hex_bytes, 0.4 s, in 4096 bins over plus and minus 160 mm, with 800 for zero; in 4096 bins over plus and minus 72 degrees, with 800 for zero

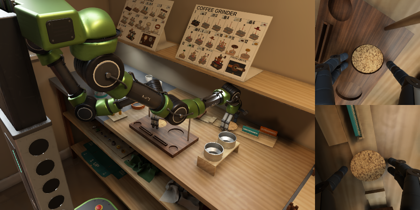R 398 778 1079, 0 100 1, -70 0 -71, 93, tips 0 -56 146, 12 55 147, -12 55 147. L 14 764 1095, -2 100 1, 41 0 91, 89, tips 0 53 146, 12 -52 147, -12 -53 147. Base. Camera 1623, 0 52 85, 100 0 0

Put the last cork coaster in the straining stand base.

80080080080080080042B8008008008008008008008008008047F977880080080046B80080080080080080080080F801800800800
